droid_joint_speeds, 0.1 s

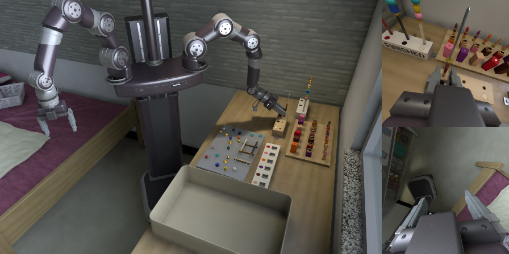R joints 46 12 33 99 0 36 -46, 308 -445 301, 0 0 -100, 0 -100 0, 94. L joints 86 59 49 70 -28 -54 1, 180 660 78, 43 70 -58, 85 -52 0, 24. Torso joints 816. Base. Camera 1321 -139 951, -79 18 -59, 26 97 -4

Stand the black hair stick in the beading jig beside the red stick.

[-0.01, 0.00, 0.00, 0.00, -0.01, 0.00, 0.02, 0.00, 0.16, -0.43, 0.11, 0.44, -0.33, 0.16, -0.18, 0.77, 0.000, 0.000, 0.000, 0.00]
